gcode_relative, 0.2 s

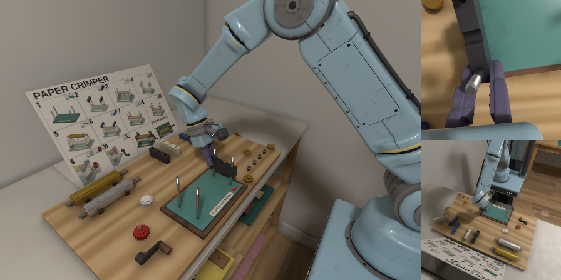R 507 56 890, -41 -1 -91, -1 100 0, 15. Camera 207 479 1277, 50 -69 -52, -81 -59 2

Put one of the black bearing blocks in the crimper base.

G91 G1 X0.1 Y0.1 Z-20.7 A0.0 B0.0 C0.0 S0.0
